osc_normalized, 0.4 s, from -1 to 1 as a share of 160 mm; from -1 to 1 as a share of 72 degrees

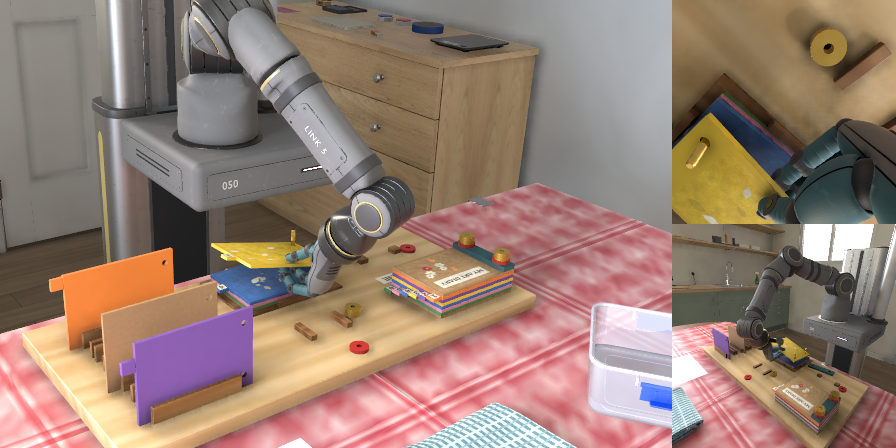R 355 -47 76, -98 -8 -19, 20 -20 -96, 0, tips 14 33 104, 18 44 106, 4 45 105. Base. Camera 1249 -648 600, -73 56 -39, 59 81 4

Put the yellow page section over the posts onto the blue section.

[0.013, -0.006, -0.020, 0.016, -0.080, 0.010, 0.89, -0.018, -0.115, 0.038, 0.008, 0.105, 0.037, -0.003, 0.056, 0.014, 0.000, 0.000, 0.000]
